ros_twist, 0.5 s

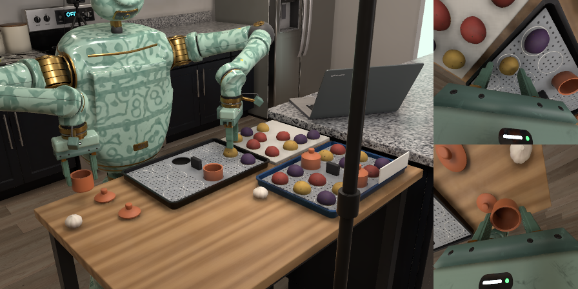R 360 -306 76, 0 0 -100, -21 -98 0, 57. L 434 176 61, 0 1 -100, 54 -84 -1, 53. Base. Camera 1386 -701 596, -70 60 -39, 66 75 -3

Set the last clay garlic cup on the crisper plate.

right_twist: {linear: {x: -0.003, y: 0.224, z: 0.022}, angular: {x: 0.00, y: 0.00, z: 0.00}}
right_gripper: {position: 0.052}
left_twist: {linear: {x: -0.021, y: 0.130, z: 0.036}, angular: {x: 0.01, y: -0.01, z: -0.32}}
left_gripper: {position: 0.053}
cmd_vel: {linear: {x: 0.000, y: 0.000}, angular: {z: 0.000}}
